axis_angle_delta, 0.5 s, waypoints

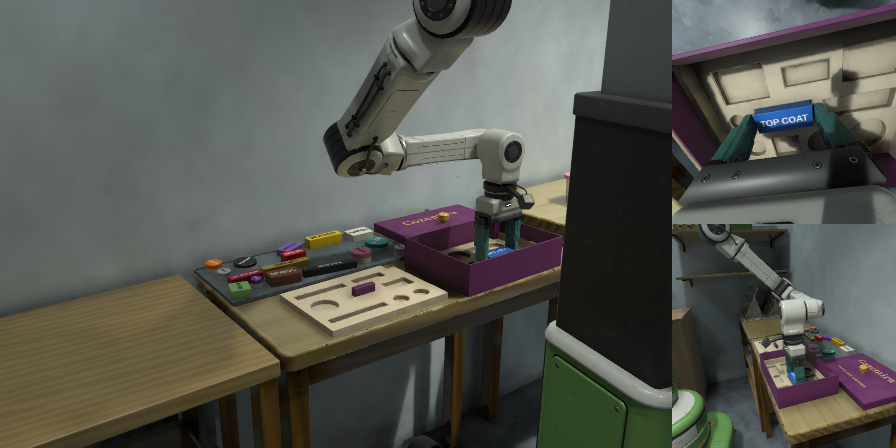R 580 -264 34, 0 -1 -100, -22 98 -1, 82. Base. Camera -523 523 535, 89 -33 -31, -36 -93 -2

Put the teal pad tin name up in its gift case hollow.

position: 4.2 4.7 5.5; rotation: -0.05 -0.02 -1.00 7.4
base: 0.0 0.0 0.0
